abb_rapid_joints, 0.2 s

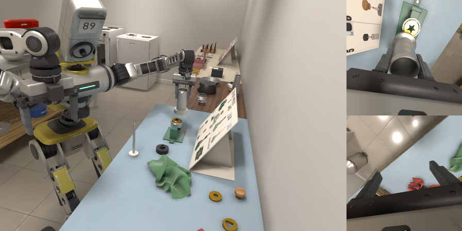R joints -18 134 41 100 -47 95 -145, 375 -277 315, 0 0 -100, 0 100 0, 110. L joints 128 88 -103 115 102 -112 149, 317 409 201, 0 0 -100, -86 -50 0, 51. Torso joints 309. Base. Camera 955 -539 633, -53 73 -43, 78 62 9
T_ROB_R: MoveAbsJ [-18.2,133.9,40.7,99.9,-46.6,95.3,-145.1], vmax, fine, tool0;
T_ROB_R: g_MoveTo 110.0;
T_ROB_L: MoveAbsJ [128.5,88.1,-103.3,114.9,102.0,-112.2,149.0], vmax, fine, tool0;
T_ROB_L: g_MoveTo 50.7;
Set_torso [309.3];
Set_base [0.0,0.0,0.0];

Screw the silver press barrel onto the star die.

T_ROB_R: MoveAbsJ [-18.1,133.9,40.7,100.0,-46.6,95.3,-145.0], vmax, fine, tool0;
T_ROB_L: MoveAbsJ [126.5,83.7,-103.3,117.9,104.9,-108.3,161.8], vmax, fine, tool0;
T_ROB_L: g_MoveTo 40.7;
Set_base [-0.2,0.0,0.0];
